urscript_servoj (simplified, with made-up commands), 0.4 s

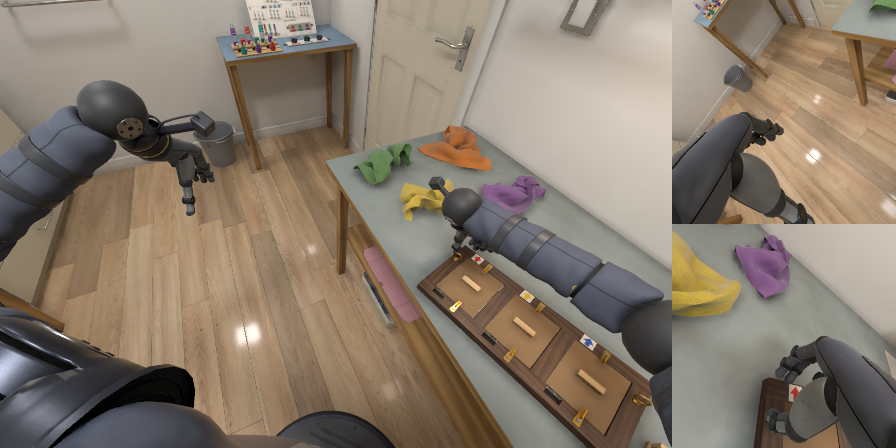R joints 66 19 -83 74 33 -93 106, 635 -139 41, 0 0 -100, 65 -76 0, 39, tips 14 19 124, 23 72 125, 6 72 125, -10 41 66, -21 40 60. L joints 1 74 16 123 63 -95 48, 423 436 227, -14 -6 -99, -90 -40 15, 96, tips 15 12 123, 21 -106 124, 4 -106 125, -13 -107 122, -28 -104 102. Torso joints 663. Base. Camera 124 27 611, 62 23 -75, 35 -94 0
right: servoj([1.1599, 0.3237, -1.4411, 1.2898, 0.5741, -1.6312, 1.8435])
right: rq_move(152)
right: set_thumb([0.014, 0.019, 0.124])
right: set_index([0.023, 0.072, 0.125])
right: set_middle([0.006, 0.072, 0.125])
right: set_ring([-0.010, 0.041, 0.066])
right: set_little([-0.021, 0.040, 0.060])
left: servoj([0.0236, 1.2902, 0.2752, 2.1408, 1.0924, -1.6571, 0.8348])
left: rq_move(0)
left: set_thumb([0.015, 0.012, 0.123])
left: set_index([0.021, -0.106, 0.124])
left: set_middle([0.004, -0.106, 0.125])
left: set_ring([-0.013, -0.107, 0.122])
left: set_little([-0.028, -0.104, 0.102])
set_torso([0.663])
set_base([0.000, 0.000, 0.0000])

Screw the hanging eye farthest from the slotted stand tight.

right: servoj([1.1576, 0.3203, -1.4425, 1.3002, 0.5721, -1.6372, 1.8461])
right: rq_move(121)
right: set_thumb([0.014, 0.011, 0.124])
right: set_index([0.023, 0.076, 0.125])
right: set_middle([0.006, 0.076, 0.125])
left: servoj([0.0215, 1.2887, 0.2783, 2.1409, 1.0920, -1.6578, 0.8335])
set_base([0.000, 0.000, 0.0002])
